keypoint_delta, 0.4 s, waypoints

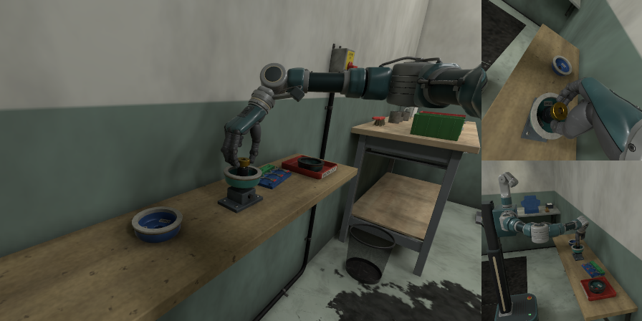R 17 196 610, 2 100 0, -80 2 -59, 37, tips 15 21 125, 24 72 125, 6 72 125, -10 40 66, -21 39 60. Base. Camera 1165, 2 31 95, 100 -5 0

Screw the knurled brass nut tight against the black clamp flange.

R499498499465502516535500484t500505500i500497500m500496500r500500500l500500500 B500500500
